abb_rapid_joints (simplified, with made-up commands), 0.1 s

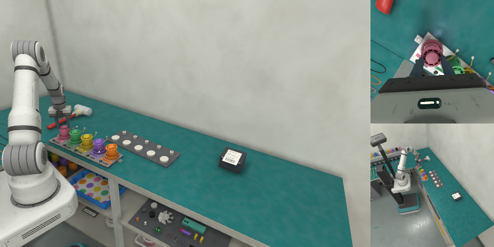R joints -56 37 102 0 41 -1, 364 450 86, 0 0 -100, 84 -54 0, 45. Torso joints 499. Base. Camera -89 -823 807, 68 55 -48, 66 -75 7
MoveAbsJ [-56.0,37.3,101.8,-0.3,41.0,-0.8], v10, fine, tool0;
g_MoveTo 44.5;
Set_torso [498.7];
Set_base [0.0,0.0,0.0];

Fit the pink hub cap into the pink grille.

MoveAbsJ [-56.0,37.2,101.6,-0.4,41.3,-0.8], v10, fine, tool0;
Set_base [0.1,0.0,0.0];
